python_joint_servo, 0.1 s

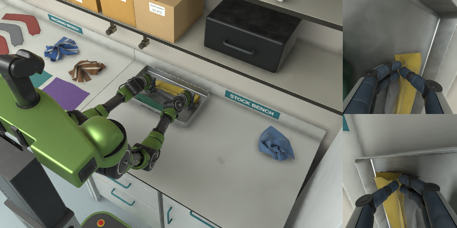R joints -12 28 62 -35 -20 -142, 806 -110 36, 55 1 -84, -84 3 -55, 0, tips 0 -10 145, 12 6 146, -12 5 147. L joints -10 25 66 -34 -23 -142, 794 138 37, 54 1 -84, 84 8 54, 0, tips 0 7 144, 12 -5 146, -12 -7 146. Torso joints 696. Base. Camera -275 -712 1437, 53 36 -77, 55 -83 -1
right.servo_j([-0.202, 0.491, 1.078, -0.617, -0.355, -2.471])
right.gripper.move(0.000)
right.move_thumb(0.000, -0.010, 0.145)
right.move_index(0.012, 0.006, 0.146)
right.move_middle(-0.012, 0.005, 0.147)
left.servo_j([-0.169, 0.443, 1.160, -0.591, -0.402, -2.481])
left.gripper.move(0.000)
left.move_thumb(0.000, 0.007, 0.144)
left.move_index(0.012, -0.005, 0.146)
left.move_middle(-0.012, -0.007, 0.146)
torso.move(0.696)
base.move(0.000, 0.000, 0.000)

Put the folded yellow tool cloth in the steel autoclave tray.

right.servo_j([-0.202, 0.491, 1.083, -0.612, -0.360, -2.477])
right.gripper.move(0.018)
right.move_thumb(0.000, -0.019, 0.145)
right.move_index(0.012, 0.018, 0.146)
right.move_middle(-0.012, 0.018, 0.146)
left.servo_j([-0.168, 0.442, 1.166, -0.584, -0.407, -2.489])
left.gripper.move(0.019)
left.move_thumb(0.000, 0.020, 0.145)
left.move_index(0.012, -0.019, 0.147)
left.move_middle(-0.012, -0.018, 0.146)
